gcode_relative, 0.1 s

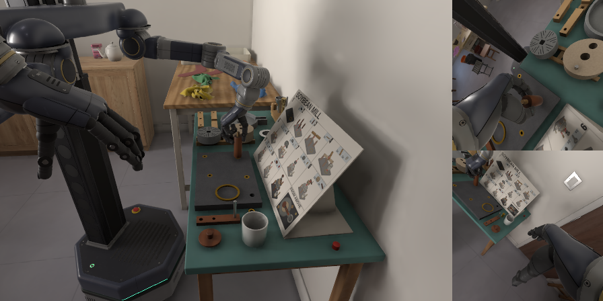R 440 -510 1094, 0 0 -100, 82 57 0, 96, tips 15 -12 123, 21 106 124, 4 106 125, -13 107 122, -28 104 102. L 524 68 844, 27 -1 -96, 96 -2 27, 24, tips 16 -29 123, 23 -67 125, 5 -68 124, -10 -43 56, -22 -42 51. Base. Camera 707 -766 1301, -23 83 -51, 97 26 -1

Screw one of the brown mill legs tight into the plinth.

T2 G91 G1 X0.0 Y0.0 Z0.0 A0.0 B0.2 C-3.9 S8.9
